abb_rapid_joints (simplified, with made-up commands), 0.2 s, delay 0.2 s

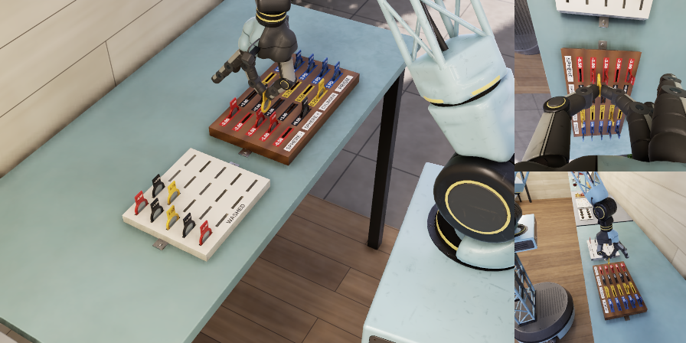R joints 12 28 -26 118 27 34 -49, 558 -319 140, 10 -2 -99, 99 -14 10, 0, tips 0 -13 175, 30 108 171, 0 9 177, -30 98 175. Torso joints 542. Camera 69 738 996, 32 -65 -69, -91 -41 -4
MoveAbsJ [12.2,28.4,-26.3,117.7,27.0,34.1,-49.4], v10, fine, tool0;
g_MoveTo 0.0;
Set_thumb [0.0,-12.8,175.1];
Set_index [30.3,107.6,170.6];
Set_middle [0.0,8.8,177.1];
Set_ring [-30.3,98.2,175.1];
Set_torso [542.3];

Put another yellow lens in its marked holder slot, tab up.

MoveAbsJ [22.5,32.8,-25.3,111.0,28.3,37.0,-58.0], v300, fine, tool0;
Set_thumb [0.0,-4.9,171.8];
Set_index [30.3,107.8,170.6];
Set_middle [0.0,-3.7,171.8];
Set_ring [-30.3,94.7,175.7];
